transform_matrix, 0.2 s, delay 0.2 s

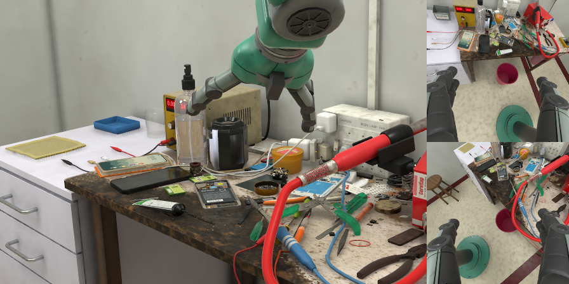R 559 -256 287, 36 63 -69, 77 -62 -16, 126, tips 0 -75 146, 12 74 147, -12 74 147. L 465 359 327, 64 -35 -69, -32 -93 18, 126, tips 0 75 145, 12 -74 147, -12 -74 147. Camera -94 -848 505, 67 69 -28, 70 -71 -4
right matrix: 0.524 0.771 0.361 0.559 0.475 -0.617 0.628 -0.256 0.707 -0.157 -0.690 0.287; gripper: 0.126; thumb: 0.000 -0.075 0.146; index: 0.012 0.074 0.147; middle: -0.012 0.074 0.147
left matrix: 0.701 -0.324 0.635 0.465 -0.111 -0.929 -0.352 0.359 0.705 0.177 -0.687 0.327; gripper: 0.126; thumb: 0.000 0.075 0.145; index: 0.012 -0.074 0.147; middle: -0.012 -0.074 0.147

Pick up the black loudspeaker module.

right matrix: 0.497 0.786 0.369 0.561 0.491 -0.605 0.627 -0.254 0.716 -0.130 -0.686 0.286; gripper: 0.112; thumb: 0.000 -0.063 0.146; index: 0.012 0.063 0.147; middle: -0.012 0.063 0.147
left matrix: 0.706 -0.331 0.626 0.473 -0.123 -0.928 -0.352 0.352 0.698 0.171 -0.696 0.322; gripper: 0.111; thumb: 0.000 0.063 0.146; index: 0.012 -0.062 0.147; middle: -0.012 -0.062 0.147
